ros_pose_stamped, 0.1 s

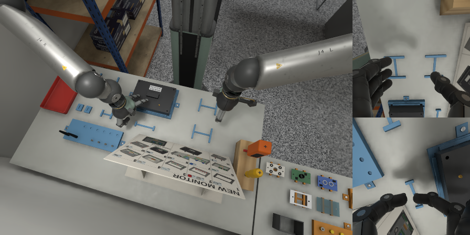R 441 -144 75, -1 3 -100, -97 26 2, 8, tips 0 -16 128, 23 100 131, 0 11 128, -23 100 131. L 330 225 130, -1 0 -100, 99 -11 -1, 69, tips 0 44 145, 23 -43 147, 0 -43 147, -23 -43 147. Base. Camera 642 134 789, -33 -11 -94, -27 96 -2
right_pose: {position: {x: 0.4405, y: -0.1444, z: 0.0749}, orientation: {x: -0.610, y: 0.793, z: 0.013, w: 0.004}}
right_gripper: {position: 0.0085}
right_thumb: {thumb_x: 0.0000, thumb_y: -0.0157, thumb_z: 0.1277}
right_index: {index_x: 0.0230, index_y: 0.1003, index_z: 0.1309}
right_middle: {middle_x: 0.0000, middle_y: 0.0105, middle_z: 0.1279}
right_ring: {ring_x: -0.0230, ring_y: 0.1003, ring_z: 0.1308}
left_pose: {position: {x: 0.3298, y: 0.2253, z: 0.1296}, orientation: {x: -0.744, y: -0.668, z: 0.002, w: 0.004}}
left_gripper: {position: 0.0688}
left_thumb: {thumb_x: 0.0000, thumb_y: 0.0440, thumb_z: 0.1451}
left_index: {index_x: 0.0230, index_y: -0.0425, index_z: 0.1469}
left_middle: {middle_x: 0.0000, middle_y: -0.0425, middle_z: 0.1469}
left_ring: {ring_x: -0.0230, ring_y: -0.0425, ring_z: 0.1469}
base: {forward: 0.0000, left: 0.0000, turn_left: 0.000}

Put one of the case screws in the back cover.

right_pose: {position: {x: 0.4897, y: -0.1626, z: 0.0741}, orientation: {x: -0.571, y: 0.821, z: 0.009, w: 0.002}}
right_gripper: {position: 0.0105}
right_thumb: {thumb_x: 0.0000, thumb_y: -0.0167, thumb_z: 0.1287}
right_index: {index_x: 0.0230, index_y: 0.1023, index_z: 0.1289}
right_middle: {middle_x: 0.0000, middle_y: 0.0145, middle_z: 0.1309}
right_ring: {ring_x: -0.0230, ring_y: 0.1023, ring_z: 0.1288}
left_pose: {position: {x: 0.3298, y: 0.2255, z: 0.1295}, orientation: {x: -0.744, y: -0.668, z: 0.001, w: 0.004}}
left_gripper: {position: 0.0692}
left_thumb: {thumb_x: 0.0000, thumb_y: 0.0445, thumb_z: 0.1451}
